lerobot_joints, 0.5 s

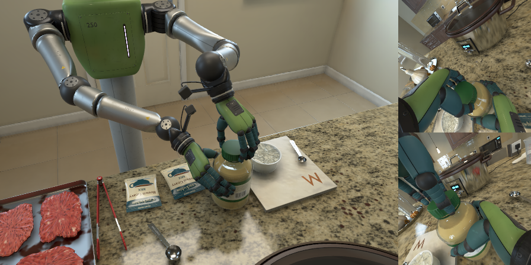R joints 70 -13 -84 40 12 -24 136, 731 264 96, 28 85 -45, 95 -31 1, 96, tips 15 -11 123, 21 111 121, 4 109 124, -13 106 121, -27 100 105. L joints 79 30 -60 67 40 -87 55, 736 262 183, 0 -1 -100, -89 -45 1, 56, tips 15 -14 125, 21 -84 125, 4 -86 125, -13 -80 121, -27 -81 109. Camera 1279 10 693, -76 23 -61, 29 96 0
{"right_j1.pos": 70.2, "right_j2.pos": -13.0, "right_j3.pos": -84.4, "right_j4.pos": 40.1, "right_j5.pos": 12.3, "right_j6.pos": -24.4, "right_j7.pos": 135.6, "right_grip.pos": 100, "right_thumb_x.pos": 14.9, "right_thumb_y.pos": -11.0, "right_thumb_z.pos": 122.8, "right_index_x.pos": 20.6, "right_index_y.pos": 110.8, "right_index_z.pos": 120.6, "right_middle_x.pos": 4.2, "right_middle_y.pos": 109.2, "right_middle_z.pos": 124.4, "right_ring_x.pos": -12.9, "right_ring_y.pos": 106.1, "right_ring_z.pos": 121.4, "right_little_x.pos": -26.9, "right_little_y.pos": 99.9, "right_little_z.pos": 104.6, "left_j1.pos": 78.6, "left_j2.pos": 29.6, "left_j3.pos": -60.0, "left_j4.pos": 67.5, "left_j5.pos": 40.2, "left_j6.pos": -87.2, "left_j7.pos": 55.2, "left_grip.pos": 58, "left_thumb_x.pos": 15.4, "left_thumb_y.pos": -14.2, "left_thumb_z.pos": 124.5, "left_index_x.pos": 21.1, "left_index_y.pos": -83.9, "left_index_z.pos": 125.4, "left_middle_x.pos": 3.8, "left_middle_y.pos": -86.0, "left_middle_z.pos": 125.5, "left_ring_x.pos": -13.0, "left_ring_y.pos": -79.8, "left_ring_z.pos": 121.4, "left_little_x.pos": -27.4, "left_little_y.pos": -80.6, "left_little_z.pos": 109.3}

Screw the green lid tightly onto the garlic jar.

{"right_j1.pos": 70.3, "right_j2.pos": -13.2, "right_j3.pos": -84.5, "right_j4.pos": 39.7, "right_j5.pos": 12.8, "right_j6.pos": -24.2, "right_j7.pos": 135.4, "right_grip.pos": 99, "right_thumb_x.pos": 15.1, "right_thumb_y.pos": 7.7, "right_thumb_z.pos": 127.3, "right_index_x.pos": 20.6, "right_index_y.pos": 99.1, "right_index_z.pos": 126.0, "right_middle_x.pos": 4.2, "right_middle_y.pos": 96.9, "right_middle_z.pos": 125.6, "right_ring_x.pos": -12.8, "right_ring_y.pos": 103.4, "right_ring_z.pos": 122.2, "right_little_x.pos": -27.9, "right_little_y.pos": 100.0, "right_little_z.pos": 104.5, "left_j1.pos": 78.6, "left_j2.pos": 29.6, "left_j3.pos": -60.0, "left_j4.pos": 67.5, "left_j5.pos": 40.1, "left_j6.pos": -87.1, "left_j7.pos": 55.3, "left_grip.pos": 43, "left_thumb_x.pos": 18.2, "left_thumb_y.pos": -49.1, "left_thumb_z.pos": 115.3, "left_index_x.pos": 20.2, "left_index_y.pos": -62.3, "left_index_z.pos": 122.4, "left_middle_x.pos": 4.6, "left_middle_y.pos": -72.5, "left_middle_z.pos": 123.3, "left_ring_x.pos": -12.7, "left_ring_y.pos": -75.5, "left_ring_z.pos": 120.8, "left_little_x.pos": -27.4, "left_little_y.pos": -80.9, "left_little_z.pos": 109.3}
